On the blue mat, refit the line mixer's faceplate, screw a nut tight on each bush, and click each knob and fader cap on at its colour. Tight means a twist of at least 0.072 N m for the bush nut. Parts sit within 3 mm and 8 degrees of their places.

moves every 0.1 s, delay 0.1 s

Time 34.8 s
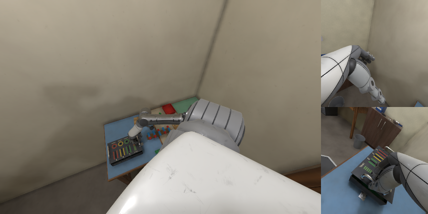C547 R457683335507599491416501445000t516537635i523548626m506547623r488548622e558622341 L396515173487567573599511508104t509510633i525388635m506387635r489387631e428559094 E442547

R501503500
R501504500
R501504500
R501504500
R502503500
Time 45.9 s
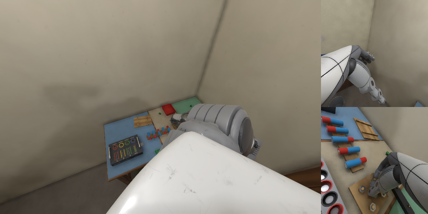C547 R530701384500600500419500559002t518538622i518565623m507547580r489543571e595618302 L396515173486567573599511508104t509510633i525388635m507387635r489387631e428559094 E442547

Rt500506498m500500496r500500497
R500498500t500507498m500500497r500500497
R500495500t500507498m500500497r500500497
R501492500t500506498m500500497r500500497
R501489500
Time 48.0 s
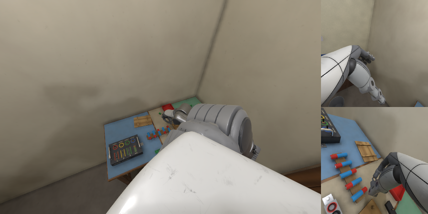C547 R509677373500600500421500561001t518539622i519564623m507549567r489546561e591623297 L396515173486567573599511508104t509510633i525388635m507387635r489387631e428559094 E442547

R454499478
R454499477
R454500478500501500500
R454500478
R454501478499501501500
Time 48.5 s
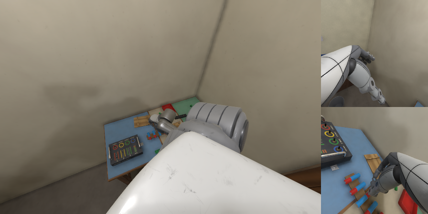C547 R484676361500600500422500562001t518539622i519564623m507549567r489546561e572636293 L396515173486567573599511508104t509510633i525388635m507387635r489387631e428559094 E442547

R454502478
R456506479500501500500e469511500
R458510479e474508504
R461516481e479505508
R465521483500501501500e484503513
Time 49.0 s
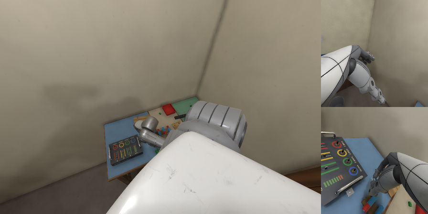C547 R459679348500600500423500564001t518539622i519564623m507549567r489546561e553643291 L396515173487567573599511508104t509510633i525388635m506387635r489387631e428559094 E442547

R475520487e490501513
R487512493
R495504498
hold
hold
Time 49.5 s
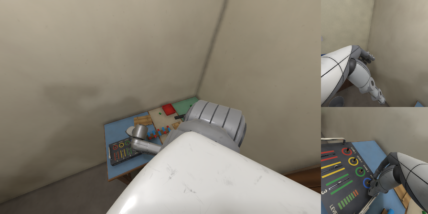C547 R447686342500600500423500564001t518539622i519564623m507549567r489546561e548644295 L396515173487567573599511508104t509510633i525388635m507387635r489387631e428559094 E442547

R502500500
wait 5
R502499500
hold
R502499501
hold
hold
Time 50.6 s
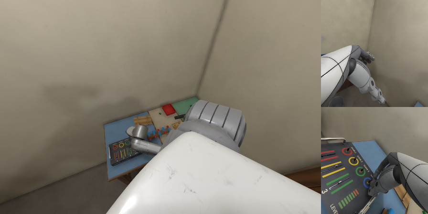C547 R447686342500600500423500564001t518539622i519564623m507549567r489546561e548644295 L396515173487567573599511508104t509510633i525388635m507387635r489387631e428559094 E442547

R501503500
R500506499
R500507499
R500507500
R501509500
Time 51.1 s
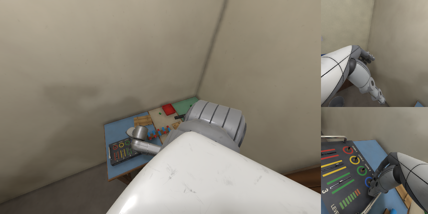C547 R447689342500600500423500564001t518539622i519564623m507549567r489546561e548644294 L396515173487567573599511508104t509510633i525388635m507387635r489387631e428559094 E442547

R501509500
R502508500
R501506500
hold
R501501500
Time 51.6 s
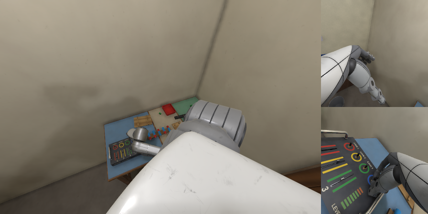C547 R447693342500600500423500564002t518539622i519564623m507549567r489546561e547645293 L396515173487567573599511508104t509510633i525388635m507387635r489387631e428559094 E442547

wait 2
R501500500
Rt500507498
Rt500507498
Rt500507498
Rt500507498
Rt500507498
Rt500507498
Rt500507498
Rt500505499i501496499
Rt500501500i500499500
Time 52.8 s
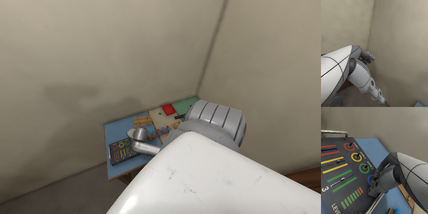C547 R447693342500600500423500564002t518539622i519564623m507549567r489546561e547645293 L396515173487567573599511508104t509510633i525388635m507387635r489387631e428559094 E442547

Rt500499500i500501500
hold
R501500501t500499500i500501500
Rt500499500i500501500
Rt500498500i500502500
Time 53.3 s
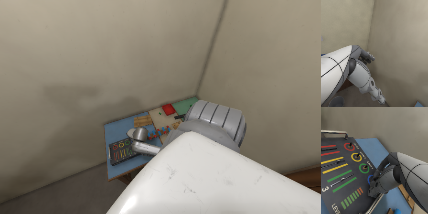C547 R447693342500600500423500564004t517537622i519566623m507549567r489546561e547645293 L396515173487567573599511508104t509510633i525388635m507387635r489387631e428559094 E442547

Rt500498500i500503500
R501499500i499502500
R501495501t500498500i499502500
R500492501t500498500i499500500m500499503r500499502
R500494501i500499501m500498507r500499505
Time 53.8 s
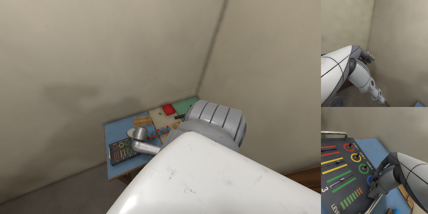C547 R447692342500600500423500564008t517535622i518568623m507549567r489546561e547645293 L396515173487567573599511508104t509510633i525388635m507387635r489387631e428559094 E442547

Rm500498508r500499506
R501499500m500499508r500499506
Rm500500503r500499505
Rt500502500i500498500m500501504r500499504
Rt501505500i501495500
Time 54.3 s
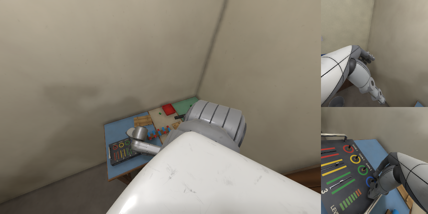C547 R446691342500600500423500564007t517534622i518568624m507546577r489544569e547645294 L396515173487567573599511508104t509510633i525388635m507387635r489387631e428559094 E442547

hold
Rt500503499i500497498
Rt501506498i501494497m500500497r500500498
Rt500501500i500499500m500500501r500500501
R502501500r500500501
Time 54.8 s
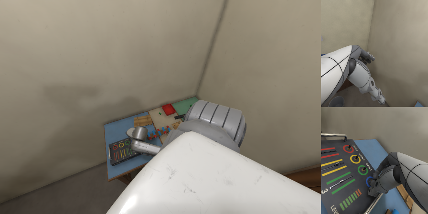C547 R446691342500600500423500564000t518540621i519561622m507547578r489544570e547645294 L396515173487567573599511508104t509510633i525388635m507387635r489387631e428559094 E442547

R501504501i499502502
R501507501500505500500e497501498
R502505500499523499500e489503493
R502504499499541499500e480504494
R501504499500550500500t499498502e473504501
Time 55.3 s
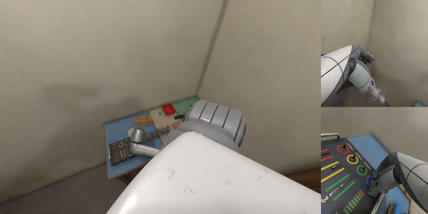C547 R446692342500600499440501580000t518540621i519563624m507547580r489544571e545645293 L396515173486567573599511508104t509510633i525388635m507387635r489387631e428559095 E442547

R500504500500551500500t500498501i501497498m500500499e467503510
R500504500500551499500t500501500i501494497m500500497r500500497e461502516
R501502500501547499500t500502500m500500496e457501506
R501498500501528499500t500502501r500500497
R501495500500505499500m500500497r500500497
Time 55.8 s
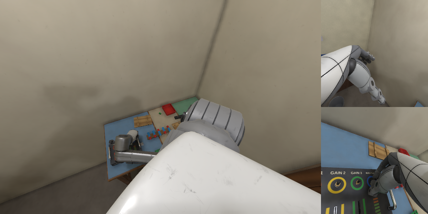C547 R447692342499600500524500597000t518540620i519561623m507547577r489544569e528646295 L396515173486567573599511508104t509510633i525388635m507387635r489387631e428559094 E442547

R500495501500479499500t500503499i501495498m500500497r500500497e523496524
R501497501500459500500t500499501i500503501m500500502r500500504e545491542
R503499501499450500500i499504502m500500502
R503500501499460500500i499505502m499500502
R501500500499481501500i500501501m499500502e519491521
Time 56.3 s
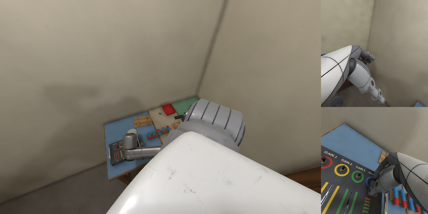C547 R447691342501600500469500595000t518539622i519562624m507547577r489544571e540643309 L397515173487567573599511508104t509510633i525388635m507387635r489387631e428559094 E443547

hold
Rm500500502
Ri500499499m500500502
R502499501
hold
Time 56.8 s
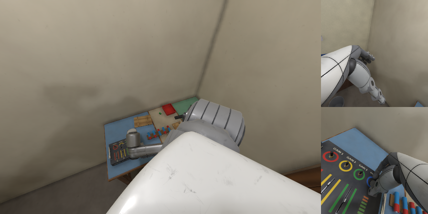C547 R447691342500600500461500592000t518539622i519563624m507547580r489544571e545641314 L396515173487567573599511508104t509510633i525388635m507387635r489387631e428559094 E443547

R501500500500495500500
R501500500500483500500
R502499500500473501500
R502499501500469501500e522478538
R502501501500474501500
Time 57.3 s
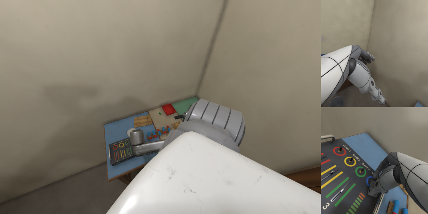C547 R447691342500600500436500577000t518539622i519563624m507547580r489544571e550637321 L396515173487567573599511508104t509510633i525388635m507387635r489387631e428559094 E443547

R502504501499486500500
R501505500499503500500
R500504499500527501500
R501502499500544500500t500501500e471530446
R502501498500550500500
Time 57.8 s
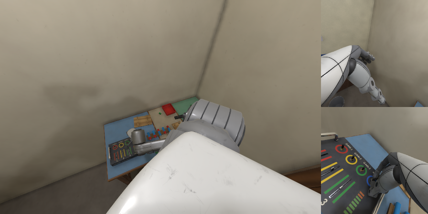C547 R446692342499600499443500582001t517538623i519563624m507547580r489544571e551636322 L396515173486567573599511508104t509510633i525388635m507387635r489387631e428559094 E442547

R501501499501552499500e451522448
R501502499500552499500t500502499i499499500e447514467
R501500499500544499500e454506481
R501495500501524499500t500503499
R502493500501500499500
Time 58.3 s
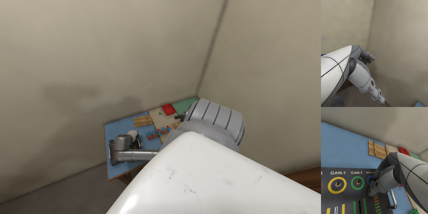C547 R447692342499600499525501597001t518538622i519563624m507547580r489544571e529646301 L396515173487567573599511508104t509510633i525388635m507387635r489387631e428559095 E442547

R502496501501474499500e525497514
R502498501500456500500t500501500e543491529
R502499501500450500500
R501500501500449501500t500500501e547476552
R500500501499449501500t500499500
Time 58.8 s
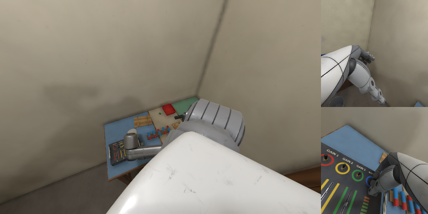C547 R447691342501600501463500593000t518540622i519563624m507547580r489544571e542642311 L396515173487567573599511508104t509510633i525388635m507387635r489387631e428559095 E442547

R501500501499457501500t500499500
R501503500499477501500
R501506499499501501500
R501504499499526501500e486520468
R501504500499544501500e472530449
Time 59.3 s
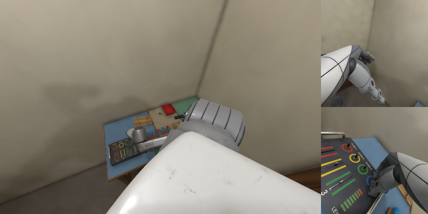C547 R446692342500600500430500571000t518540621i519563624m507547580r489544571e553632328 L396515173487567573599511508104t509510633i525388635m507387635r489387631e428559094 E442547

R501504500500551500500t500499502i500499500e460530443
R501503499500552499500e451524446
R501503499500552499500e447515459
R501502499500544499500t499498503
R501499500501524499500
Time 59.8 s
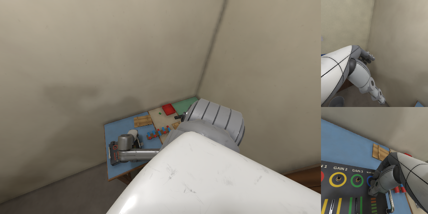C547 R447692342499600499514501599000t518540621i519563624m507547580r489544571e533645303 L396515173486567573599511508104t509510633i525388635m507387635r489387631e428559095 E442547

R501496500501500499500
R502497501500474499500
R502499502500456500500t500499500
R502499501500450500500t500500499
R502499500500449501500 L502499500
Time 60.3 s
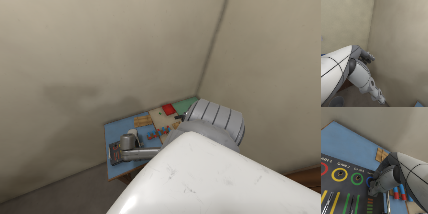C547 R447691342501600500481500598001t517538624i519563624m507547580r489544571e537644306 L397515173487567573599511508104t509510633i525388635m507387635r489387631e428558094 E443547

R500499500499449501500t500501499e541469557
R501501501499457501500
R501504501499477501500
R501506500499501501500
R501503499499526501500e486521467
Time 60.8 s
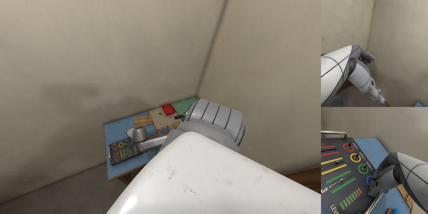C547 R446692342501600501424500565000t518538623i519563624m507547580r489544571e554632329 L396515173487567573599511508104t509510633i525388635m507387635r489387631e428559094 E442547

R502502499500544501500
R502502499500551500500e460529442
R501502499500552499500
R501502499500552499500e447514461
R501500499501544499500t500502500
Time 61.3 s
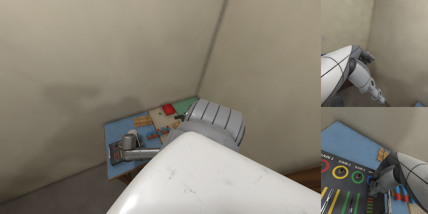C547 R447692342499600499497501600001t518538623i519563624m507547580r489544571e538644305 L396515173487567573599511508104t509510633i525388635m507387635r489387631e428559095 E442547

R501496500501524499500
R502494500501500499500t500503499
R502496501500474499500
R502498501500457500500t500501499
R502499501500450501500
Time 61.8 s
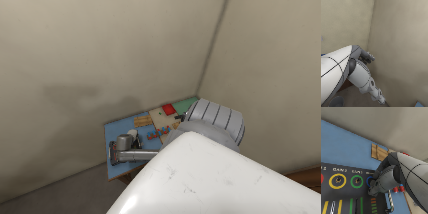C547 R447691342501600500500500600000t518540622i519563624m507547580r489544571e532645301 L396515173487567573599511508104t509510633i525388635m507387635r489387631e429559095 E443547

R501499501500449501500
R500499501499449501500t500499501e541470558
R501501500499457501500
R501504501499476501500t500499500
R501505500499501501500
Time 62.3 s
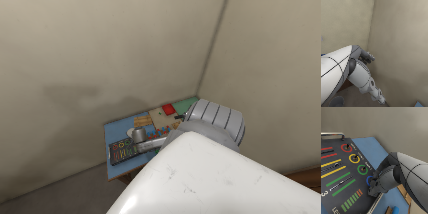C547 R447691342501600501425500566000t518539623i519562624m507547580r489544571e553633326 L396515173487567573599511508104t509510633i525388635m506387635r489387631e428559094 E442547

R501504499499527501500
R502502499499544501500t500501500e471530447
R502502499500550500500
R501502499500552499500e451521451
R501502499500552499500t500502500e446513461
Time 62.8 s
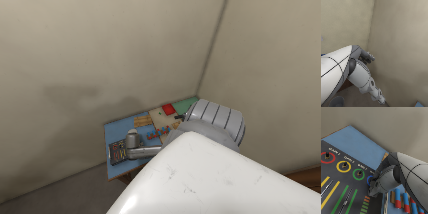C547 R447692342499600499477501597001t518538622i519563624m507547580r489544571e543642310 L396515173486567573599511508104t509510633i525388635m507387635r489387631e428559095 E442547

R501500499501544499500
R501495500501524499500
R501492500
hold
hold
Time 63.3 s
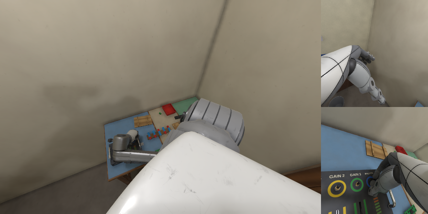C547 R447690342499600500527500596000t518539622i519563624m507547580r489544571e526646297 L396515173487567573599511508104t509510633i525388635m507387635r489387631e428559094 E443547

hold
Rt500499500
hold
hold
R501499501500492500500
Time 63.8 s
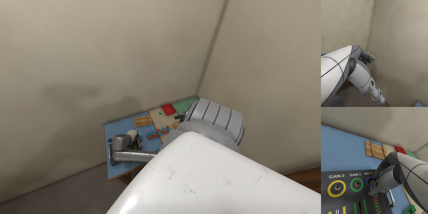C547 R447690342500600500527500596000t518539622i519563624m507547580r489544571e526646297 L396515173487567573599511508104t509510633i525388635m507387635r489387631e428559094 E442547

R501500501500481500500e520498516
R502501501500476500500
R502500501500474501500
R501500501499466501500e535489532
R500500501499456500500
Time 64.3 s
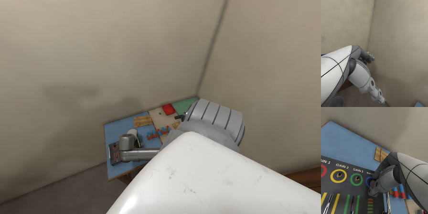C547 R447690342500600500488500599000t518538622i519563624m507547580r489544571e536645304 L396515173487567573599511508104t509510633i525388635m507387635r489387631e428558094 E442547

R500500501499450501500e542473554
R501500501499450501500
R502502500499466501500
R502505500
R501505500499514501500e494511483
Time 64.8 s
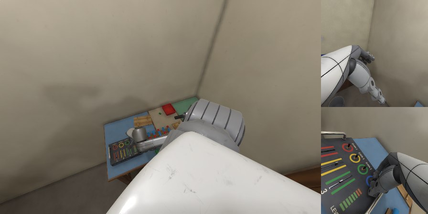C547 R446692342501600500424500565000t518538622i519563624m507547580r489544571e553632328 L396515173487567573599511508104t509510633i525388635m507387635r489387631e428559094 E442547

R501503499500538501500t500501500e478526455
R501502499500549500500
R501502499500551500500
R501502499500552499500t500503500e448520450
R501501499501551499500
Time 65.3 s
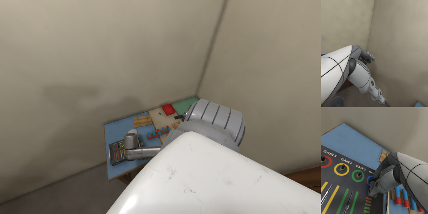C547 R447693343499600499487501599001t517537623i519563624m507547580r489544571e541643308 L396515173486567573599511508104t509510633i525388635m507387635r489387631e428559095 E442547

R500498499501534499500
R500495500t501504499
R501495502501487499500e513498513
R502497502501463500500e540494531
R503499501500451500500t500501500
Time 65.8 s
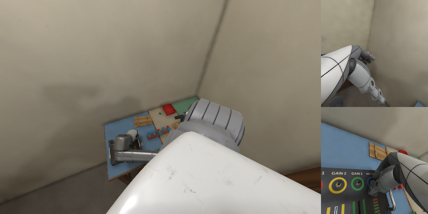C547 R447691342500600500510500600000t518540622i519563624m507547580r489544571e529646299 L396515173487567573599511508104t509510633i525388635m506387635r489387631e429558095 E443547

R503499501499449500500e550480549
R501499501499449501500t500500499
R500500501499450501500e537467558
R501502500499466501500
R502505500499488501500
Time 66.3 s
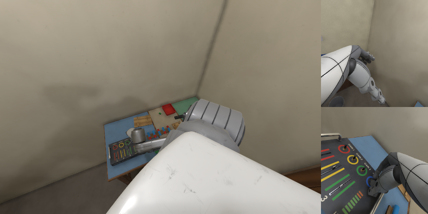C547 R446691343501600501427500568000t518539622i519563624m507547580r489544571e552635325 L396515173487567573599511508104t509510633i525388635m506387635r489387631e428559094 E442547

R501505500499514501500t500500501
R502503500500537501500e478527455
R502503499500549500500
R501503499500551500500e454526444
R500504499500552499500e448517456
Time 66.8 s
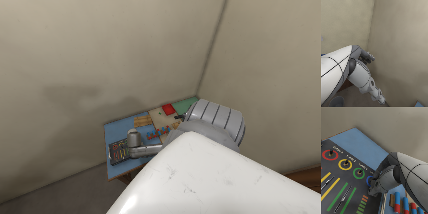C547 R446692343499600499468500595000t518540621i519563624m507547580r489544571e545641314 L396515173486567573599511508104t509510633i525388635m507387635r489387631e428559095 E442547

R500504499500551499500t500499502e447509473
R501500500501534499500e463504486
R501496501t499498503
R501496501500486499500
R502498501500463499500
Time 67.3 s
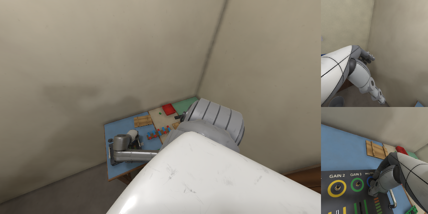C547 R447691342499600500523500597000t518539623i519563624m507547580r489544571e528646300 L396515173487567573599511508104t509510633i525388635m507387635r489387631e429558094 E442547

R503499501500452500500t500500499
R502499501500450501500t500501499
R501499500500449501500t500501499
R500500500499450501500
R501503500499466501500e522473542
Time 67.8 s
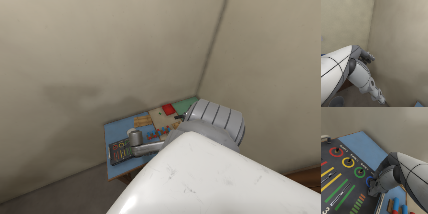C547 R446691342501600501439500579000t518539623i519563624m507547580r489544571e548638320 L396515173487567573599511508104t509510633i525388635m506387635r489387631e428559094 E442547

R502505500
R501505500499514501500
R501504500499537500500
R501504499500548500500e465532442
R501504499500551500500e456527445
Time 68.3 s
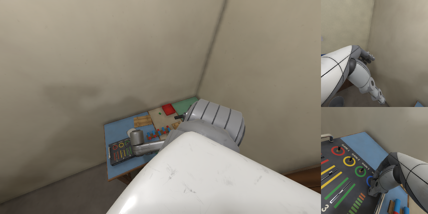C547 R446692343499600499451500587000t518540621i519563624m507547580r489544571e549637321 L396515173486567573599511508104t509510633i525388635m506387635r489387631e428559095 E442547

R501504499500552499500t500499502e449519454
R501503500500551499500e446512464
R501500500501535499500
R501497500t500498503
R501496501500486499500
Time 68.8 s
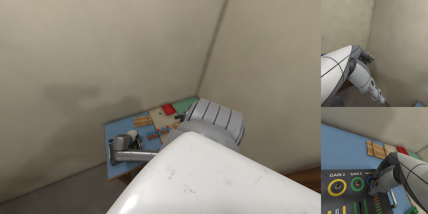C547 R447691342499600500526501597000t518540622i519563624m507547580r489544571e528646299 L396515173487567573599511508104t509510633i525388635m507387635r489387631e428558095 E442547

R501498501500463499500
R503499501500452500500t500500499
R502499501500449501500
R501499500500448501500t500501499
R500500500499450501500t500501499e537466558
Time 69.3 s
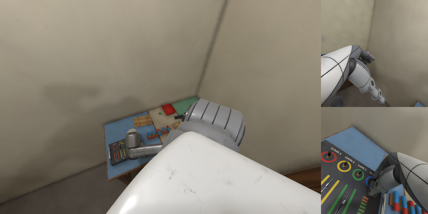C547 R446691342501600501454500589000t518538623i519563624m507547580r489544571e544641313 L396515173487567573599511508104t509510633i525388635m507387635r489387631e428558094 E442547

R501503500499467501500
R502505501
R502505500499514501500
R502504500499537501500
R501504499500549500500e464531443
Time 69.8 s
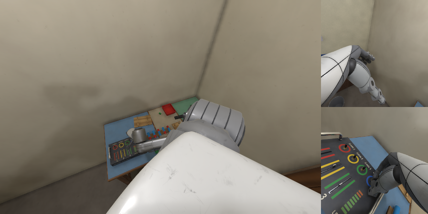C547 R446692343500600500436500577000t518539621i519563624m507547580r489544571e552634326 L396515173486567573599511508104t509510633i525388635m507387635r489387631e428559094 E442547

R501503499500552499500t500499502e454526446
R500503499500552499500e449518455
R500503499500550499500e447511465
R500499499501534499500t500498503
R501494500501514499500
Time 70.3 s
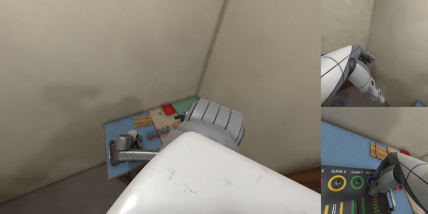C547 R447692342499600499521501598000t518540621i519563624m507547580r489544571e530646301 L396515173486567573599511508104t509510633i525388635m507387635r489387631e428559095 E442547

R502494501
R502496500500501499500t500500499
hold
Rt500501499
hold
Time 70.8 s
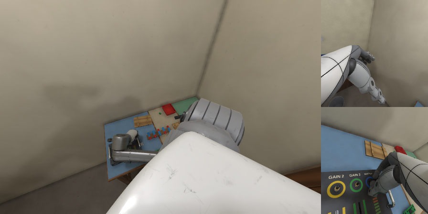C547 R447690342500600500527500596000t518538623i519563624m507547580r489544571e525646297 L396515173486567573599511508104t509510633i525388635m507387635r489387631e428559094 E442547

R501500501
hold
R501500501
R501500501
hold
hold
